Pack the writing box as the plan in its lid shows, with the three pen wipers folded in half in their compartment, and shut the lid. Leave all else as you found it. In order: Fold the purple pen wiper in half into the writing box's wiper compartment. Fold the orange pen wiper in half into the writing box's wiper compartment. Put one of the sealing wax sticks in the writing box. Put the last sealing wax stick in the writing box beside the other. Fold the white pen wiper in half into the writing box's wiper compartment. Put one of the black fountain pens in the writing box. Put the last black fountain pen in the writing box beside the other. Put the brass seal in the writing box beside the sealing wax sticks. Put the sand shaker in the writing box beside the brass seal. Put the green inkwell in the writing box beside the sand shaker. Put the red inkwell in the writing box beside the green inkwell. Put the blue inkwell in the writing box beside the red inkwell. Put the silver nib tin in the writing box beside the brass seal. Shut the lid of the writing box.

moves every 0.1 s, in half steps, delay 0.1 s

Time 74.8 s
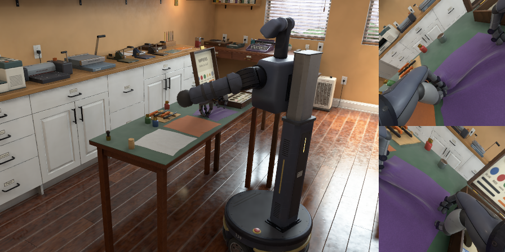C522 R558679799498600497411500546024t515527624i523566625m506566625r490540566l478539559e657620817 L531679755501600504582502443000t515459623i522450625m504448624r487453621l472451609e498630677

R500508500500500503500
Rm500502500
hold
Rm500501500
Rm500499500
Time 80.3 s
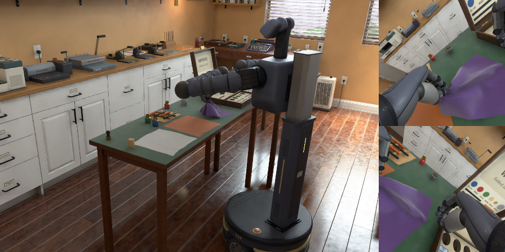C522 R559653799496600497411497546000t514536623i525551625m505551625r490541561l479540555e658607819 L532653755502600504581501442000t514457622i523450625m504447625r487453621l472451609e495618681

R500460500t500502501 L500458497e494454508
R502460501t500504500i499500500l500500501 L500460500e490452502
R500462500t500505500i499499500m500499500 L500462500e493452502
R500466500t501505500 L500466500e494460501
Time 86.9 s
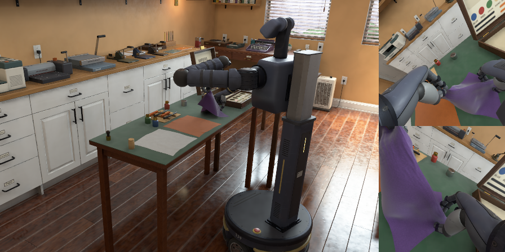C522 R551677781489598482415500552029t515523624i524568625m506567625r490540566l478539560e650625815 L531639755501600505581502442000t514457622i523450625m504447625r487453621l472451609e493603682

Ri500495500m500496500
Rt500504500i500495500m501495500
Rt500504500i500495500
Rt500504500i500494500m500495500
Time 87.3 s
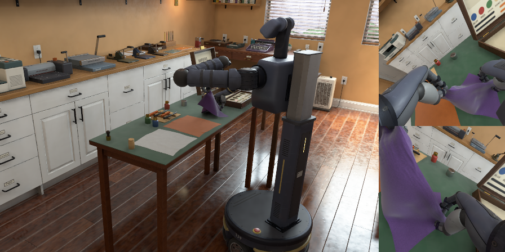C522 R551677781489598482415500552019t515528624i524562626m507561625r490540566l478539560e650625815 L531639755501600505581502442000t514457622i523450625m504447625r487453621l472451609e493603682

Rt500504500i500494500m500495500
Rt500504500i500494500m500495500
Rt499504500i500494500m500495500
Rt499504500i500494499m500495500
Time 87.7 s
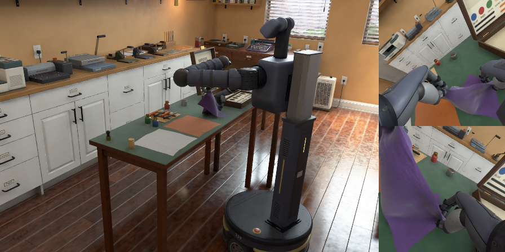C522 R551677781489598482415500552007t515533624i524554626m507555625r490540566l478539560e650625815 L531639755501600505581502442000t514457622i523450625m504447625r487453621l472451609e493603682

Rt500504500i500493499m500495500
Rt500505500m500495500
Rt500505500i500496499m500494500
Rt500506500
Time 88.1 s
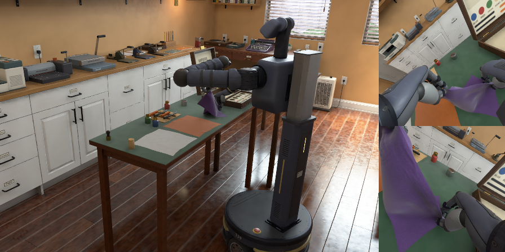C522 R551677781489598482415500552001t515535625i525549625m507551627r490540566l478539560e650625815 L531639755501600505581502442000t514457622i523450625m504447625r487453621l472451609e493603682

Rt501509497i498495498m499495497
Rt502521493i496490496m498489494r500500497l500501498
Rt503532486i494486493m497484490l501500497
Rt504534485i494484493m498482490r500500497l501501497
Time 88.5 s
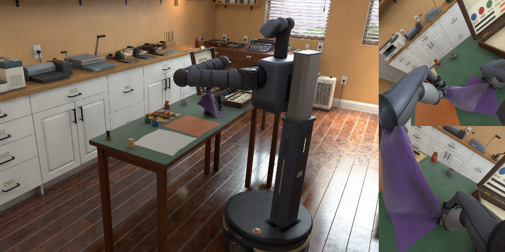C522 R551677781489598482415500552000t515536625i525548625m507550627r490540564l478539558e650625815 L531639755501600505581502442000t514457622i523450625m504447625r487453621l472451609e493603682

Rr500500497l501501497
Ri493486493r500500497
Rt504533485r500500497l500500498
Rr500500497l500500498
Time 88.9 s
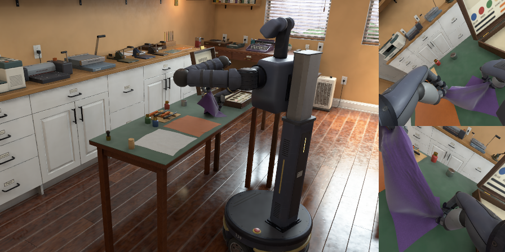C522 R551677781489598482415500552000t515537625i524548625m506548626r490540561l479540555e650625815 L531639755501600505581502442000t514457622i523450625m504447625r487453621l472451609e493603682

Rl500500498
Rr500501497l500501498
Rl500501498
R502498501
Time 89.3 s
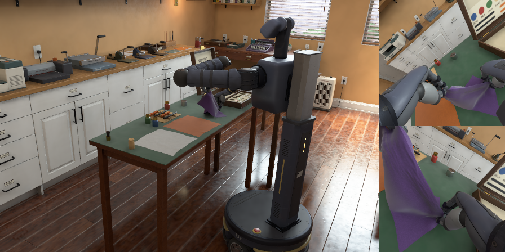C522 R551677781489598482415500552000t515537625i524548625m506548626r490541557l478541552e650625815 L531639755501600505581502442000t514457622i523450625m504447625r487453621l472451609e493603682

R502494504r500501499l500501499
R505488509501498498500
R507482516r500502499
R509474520503498500500
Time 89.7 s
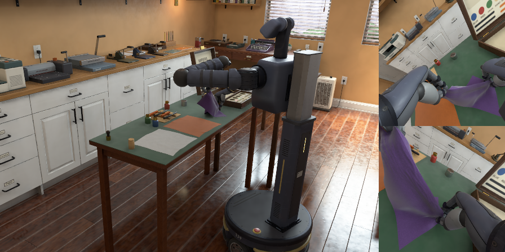C522 R552674783490598483414500551000t515537625i524548625m506548626r490542556l478542551e651623816 L531639755501600505581502442000t514457622i523450625m504447625r487453621l472451609e493603682

R511470522503498500500
R512466523504498498500
R510466523503496497500
R508464522
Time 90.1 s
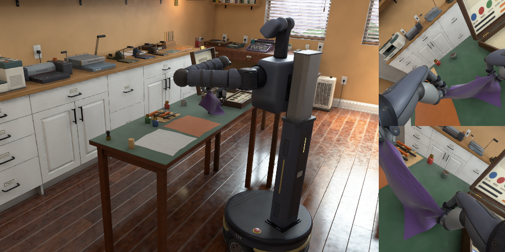C522 R555668788491598485413500550000t515537625i524548625m506548626r490543556l478542551e654618817 L531639755501600505581502442000t514457622i523450625m504447625r487453621l472451609e493603682

R509462520503498500500e512468507
R508462519504498498500
R508460519503496497500
R506460515501496498500
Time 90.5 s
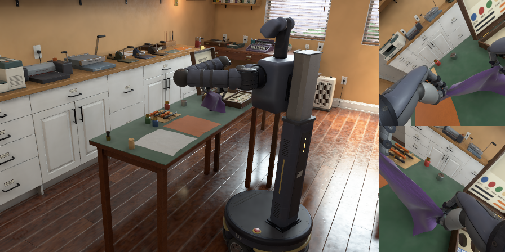C522 R556659792493599486412500548000t515537625i524548625m506548626r490543556l478542551e657612819 L531639755501600505581502442000t514457622i523450625m504447625r487453621l472451609e493603682

R504460514503498500500
R504460511504498498500
R504456511
R502458510501498498500
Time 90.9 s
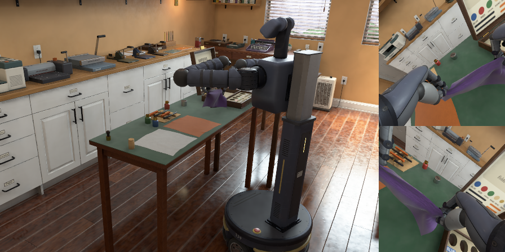C522 R557651795493599488412500547000t515537625i524549625m506548626r490543556l478542551e658607819 L531639755501600505581502442000t514457622i523450625m504447625r487453621l472451609e493603682

R501458508501496498500
R501458506503496497500
R501462506504498498500
R499470504
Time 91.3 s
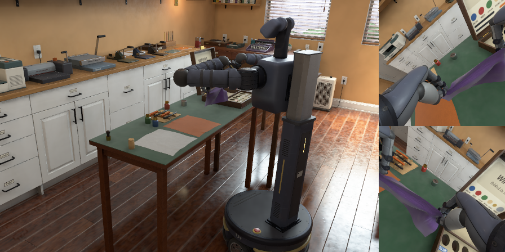C522 R557642796495599490411500545000t515537625i524549625m506548626r490543556l478542551e657603820 L531639755501600505581502442000t514457622i523450625m504447626r487453621l472451609e493603682

R499480502e497482500
R500490503
R502496501
hold
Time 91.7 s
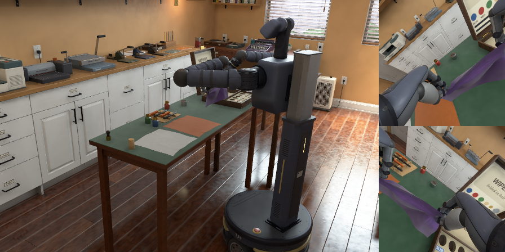C522 R557639797495599491411500545000t515537625i524549625m505548626r490543556l478542551e657600820 L532639755501600505581502442000t514457623i523450625m504447626r487453621l472451609e493603682

hold
hold
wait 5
R502500510 L502500507
R505498519502500501500 L505498517
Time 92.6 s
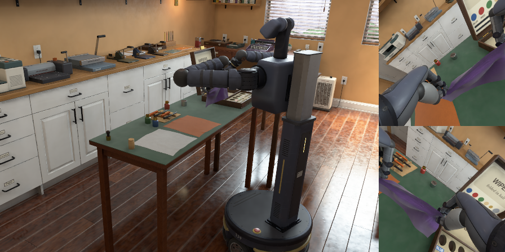C522 R557639797495599491411500545000t515537625i524549625m505548626r490543556l478542551e657600820 L532639755501600505581502442000t514457623i523450625m504447626r487453621l472451609e493603683

R508496535503500503500 L508496532504500501500
R512494548503500505500 L509492546506500502500
R515492564505500507500 L515492558505500504500
R518492571505500507500 L517492568506500505500
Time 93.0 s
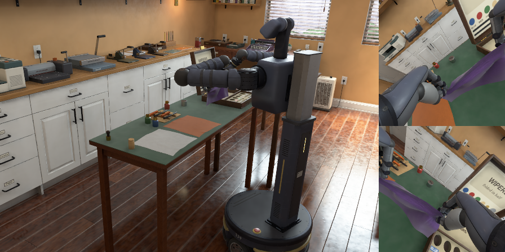C522 R559638805493599493411497545000t515537625i524549625m506548626r490543556l478542551e663601820 L533638763500600508581504442000t514457623i523450625m504447626r487453621l472451609e495603692

R519494575504502508500 L516492572508500506500
R519496575505502509500 L516492572508500506500e523492557
R518496573507500508500 L516494572508500506500e526490557
R518496573505500509500 L516498572508500506500e530492558
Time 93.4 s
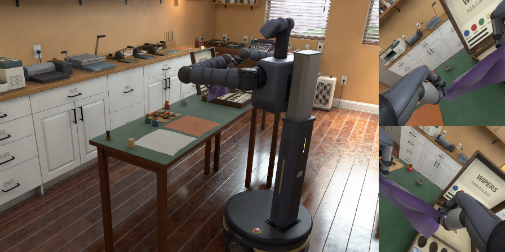C522 R562637820487599497411490545000t515537625i524549625m505548626r490543556l478542551e671602819 L537637778497599512581510442000t514457623i523450625m504447626r487453621l472451609e501602704

R517500575505502509500e532506495 L516500572507500508500
R518500576505502509500 L516498572507500508500e535496556
R519500575505502509500e527502496 L518500571505500509500e539502554
R521504573505502509500 L518504571505498509500e540506553
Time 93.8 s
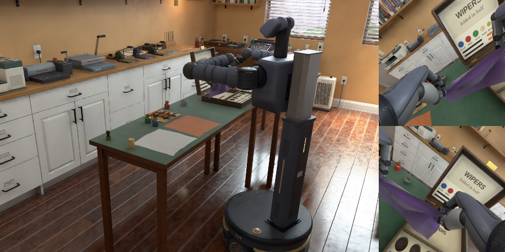C522 R566637836481598500412483545000t515537625i524549625m505548626r490543556l478542551e677604818 L540637793491598517580517443000t514457623i523450625m504447626r487453621l472451609e508602716

R518496573507500511500 L518498573508498509500e544492554
R519504572507500511500 L519504572508500509500
R518502573506502512500 L516502572508500512500
R517500575504502511500 L514502573508498512500
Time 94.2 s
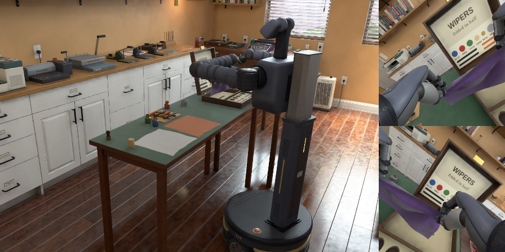C522 R569637851474596505414474545000t515537625i524549625m505548626r490543556l478542551e680605818 L544637809485597521579524444000t514457623i523450625m504447626r487453621l472451609e517601727

R516504572505502509500 L514502573508498509500
R512502571507502511500 L512504571508498509500
R509506572507502511500e493510499 L509508572508498512500
R506512572507502511500e483512502 L505512571508498512500
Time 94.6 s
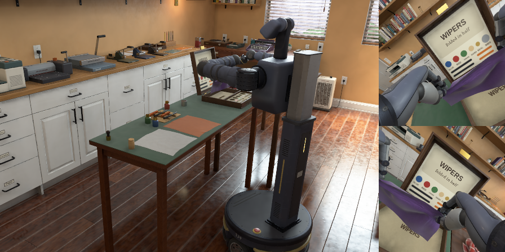C522 R572637867466594509417466545000t515537625i524549625m505548626r490543556l478542551e679608818 L547637825478594526578533447000t514457623i523450625m504447626r487453621l472451609e529601736

R504514565505502509500e482516501 L503514564507498511500
R505516555505502509500e480518502 L502516555507498508500
R501510540 L500512538505500507500
R501506524502500504500 L498506524
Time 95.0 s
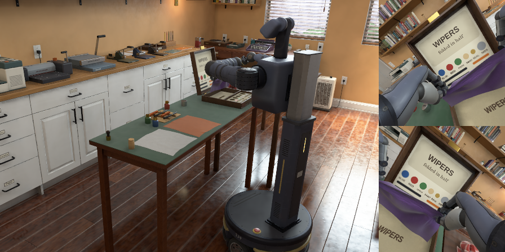C522 R573640880460591512420459544000t515537625i524549625m505548626r490543556l478542551e675611818 L547640838471591529577540450000t514457623i523450625m504447626r487453621l472451609e539603741

hold
R499500502 L499500502502500501500
R500498500
hold
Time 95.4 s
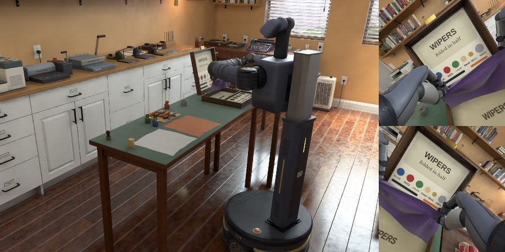C522 R572641882459590513421458544000t515537625i524549625m505548626r490543556l478542551e674612818 L547641840470591530576542450000t514457623i523450625m504447626r487453621l472451609e541603742

hold
L498500499
hold
hold
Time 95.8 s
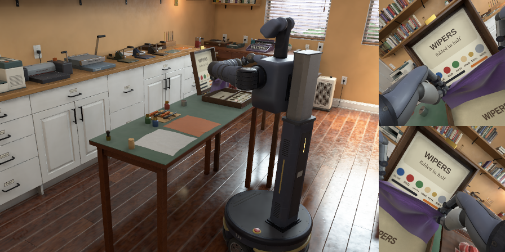C522 R573641882459591513421458544000t515537625i524549625m505548626r490543556l478542551e674612818 L547641840470590530576542450000t514457623i523450625m504447626r487453621l472451609e540603742

hold
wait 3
R496500502 L496502502
R491502505 L491504505
R484506510 L482508509
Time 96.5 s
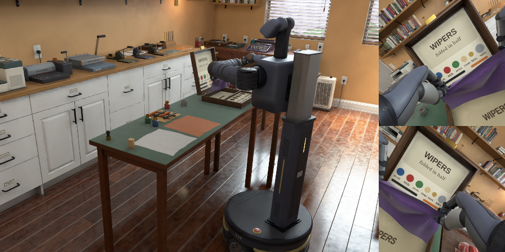C522 R572641883459590513421458544000t515537625i524549625m505548626r490543556l478542551e673612818 L547641841470590530576542450000t514457623i523450625m504447626r487453621l472451609e541604742

R480512512502502501500 L477512512
R476518514 L473518514
R476520514 L476520514
R481520511 L480522512502498501500
